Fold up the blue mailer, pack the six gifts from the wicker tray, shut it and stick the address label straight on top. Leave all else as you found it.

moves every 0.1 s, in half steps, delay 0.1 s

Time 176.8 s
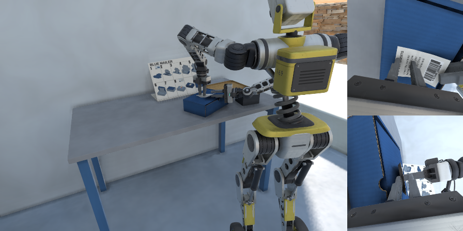C525 R550618574406507533493400502016e668586549 L538624587500600500571500430026e516525534

R517502493
R533500489
R539490487
R537474487 L500504500
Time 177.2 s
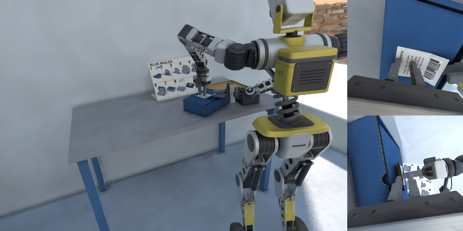C525 R557616572406507533493400502016e674586549 L538624587499600500571501430025e516524534

R525450492e532464521 L500488500
R512438497e520450528 L502474496498500500484
R502454498e508464519 L520478480
R500484498e502490504 L535494465
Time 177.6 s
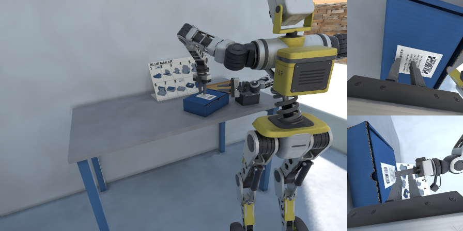C525 R560607571406507533493400503016e679578553 L539621585500600500571500430009e516522533

L529500472
L511504489
L500516500e492518501
R500500500 L500528502e492526503
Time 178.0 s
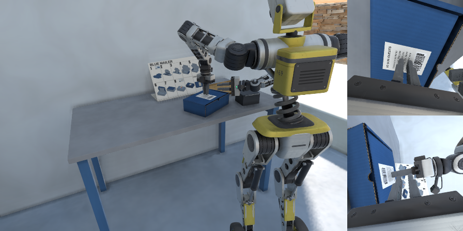C525 R560607571406507533493400502016e679578553 L543623581500600500571500430009e516522533

L500522500
L500504500
L500486500
L500472500500500498539
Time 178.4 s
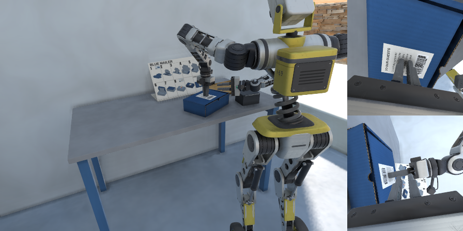C525 R560607571406507533493400503016e679578553 L543623582500600500571500430009e515523533

L500478500
hold
L500502500
L500504500
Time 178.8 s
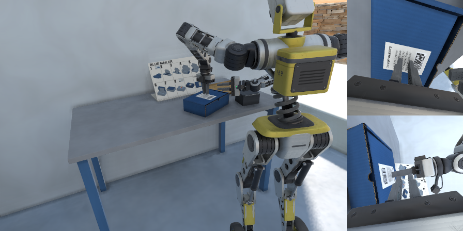C525 R560607571406507533493400503016e679578553 L543621582500600500571500430045e514522532

L500516500
L500528500
L500522500
L500506500
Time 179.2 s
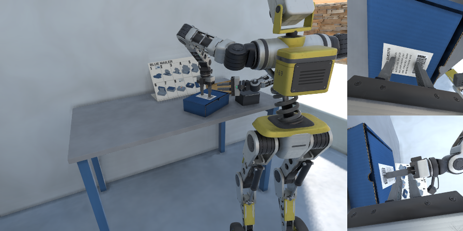C525 R560607571406507533493400502016e679578553 L543624582500600500571500430048e515524533

L500488500
L500474500500500500538
L500478500
hold
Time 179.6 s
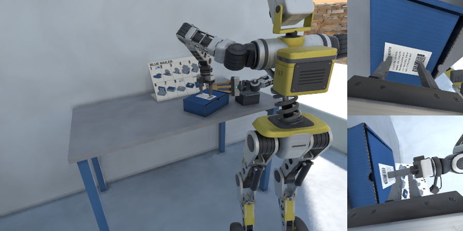C525 R560607571406507533493400502016e679578553 L543621581500600500571500430086e514522532

hold
L500504500
L500516500
L500528500
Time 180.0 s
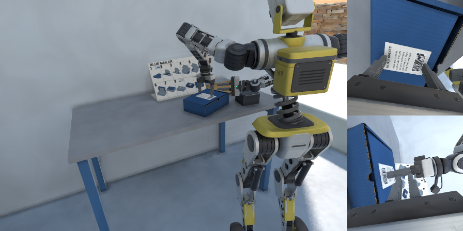C525 R560607571406507533493400502016e679578553 L543623582500600500571500430086e515522532

L500522500
hold
hold
R518482520500500500518 L498460496
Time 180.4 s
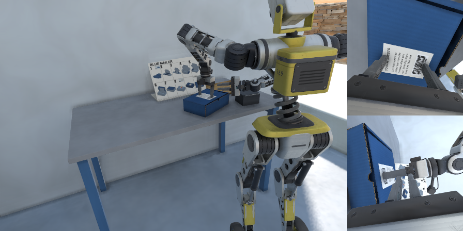C525 R560607571406507533493400502016e679578553 L543624582499600501571501430086e515523533

R535462539500500500536 L497416490
R544450546 L493402469
R543452542500500500524 L483416444498500500505
R542454544 L474430425
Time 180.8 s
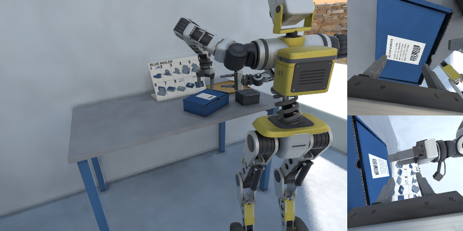C525 R569596581406507533493400503070e688572555 L540604573500600500571500430091e509514522

R539456541 L473440415
R526472526 L472444411
L473448417e458500402
L484468448
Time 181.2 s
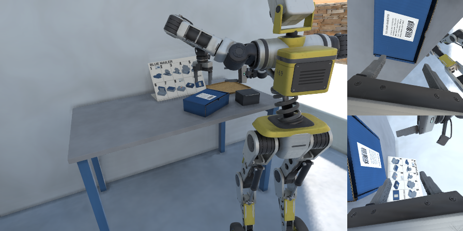C525 R574592585406507533493400502070e694569554 L535593556500600501571500430091e499512501

L496490482498500500503
hold
L500500500498500500497
hold
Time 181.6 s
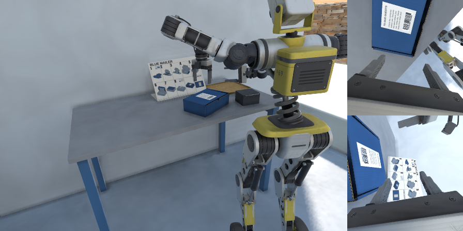C525 R574592585406507533493400502070e694569554 L534592555500600500571499430090e498512498

hold
hold
hold
hold
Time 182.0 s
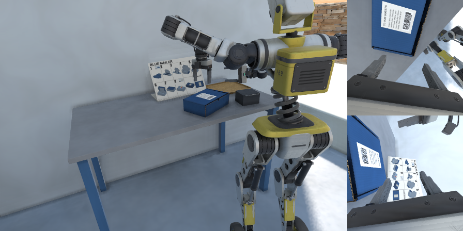C525 R574592585406507533493400503070e694569554 L534592555500600499571499430090e498512498

hold
hold
hold
hold
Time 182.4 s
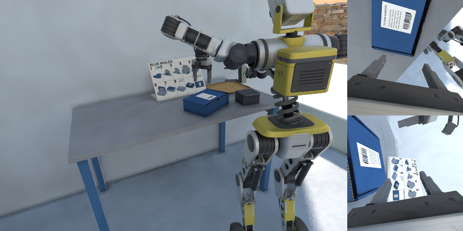C525 R574592585406507533493400503070e694569554 L534592555500600499571499430090e498512498

done
